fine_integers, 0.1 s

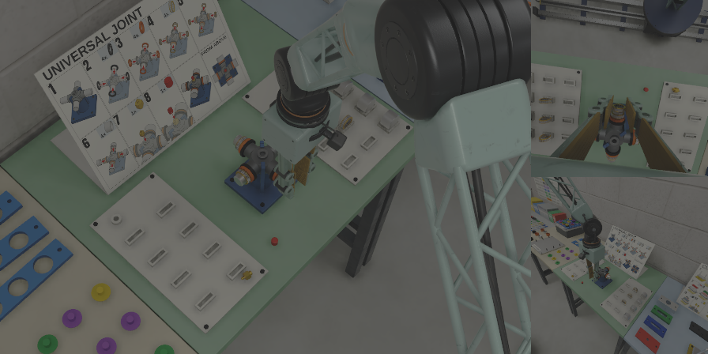R 726 -359 108, -1 0 -100, 0 100 0, 31. Base. Camera 293 255 1359, 33 -40 -86, -74 -68 3
72564,-35913,10759,-68,-31352,4,3109,0,0,0

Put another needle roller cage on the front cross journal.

73101,-35878,10759,-28,-31403,-2,2240,4,-11,0
